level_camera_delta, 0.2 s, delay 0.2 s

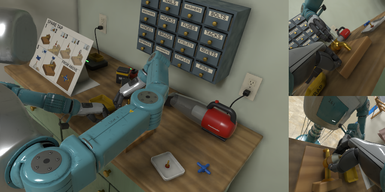R -3 579 781, 0 100 0, -97 0 -26, 39, tips 17 20 124, 24 72 125, 7 76 125. L -93 662 778, 45 88 17, -82 48 -32, 0, tips 14 -47 122, 20 -53 126, 4 -50 125. Base. Camera 713, 6 55 84, 99 -11 0

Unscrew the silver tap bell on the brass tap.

R500501501500522499510t498494499i500507500m499503500 L500509502499499502500t503489495i501515494m501506498 B500500500
